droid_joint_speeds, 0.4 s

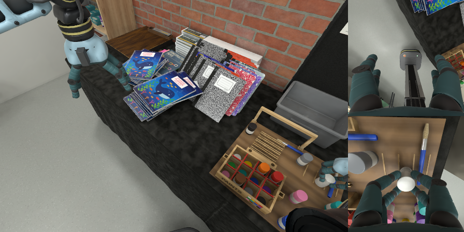R joints -36 49 39 74 -121 78 -74, 209 -654 63, 0 0 -100, -81 -59 0, 18, tips 19 -17 131, 19 17 132, -19 16 131, -19 -16 131. L joints 110 26 -94 82 -73 97 -34, 503 97 426, 0 0 -100, 0 -100 0, 112, tips 19 66 131, 19 -66 131, -19 -66 131, -19 66 131. Torso joints 764. Base. Camera 127 -18 718, 62 -13 -78, -21 -98 0

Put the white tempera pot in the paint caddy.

[-0.22, -0.01, 0.25, 0.44, 0.03, 0.25, 0.24, 1.00, 0.001, 0.027, -0.010, 0.000, -0.043, -0.017, 0.000, -0.042, -0.015, 0.000, 0.036, -0.017, 0.00, 0.01, 0.00, 0.01, 0.00, 0.00, 0.00, 0.00, 0.000, 0.000, 0.000, 0.000, 0.000, 0.000, 0.000, 0.000, 0.000, 0.000, 0.000, 0.000, 0.000, 0.000, 0.000, 0.000]
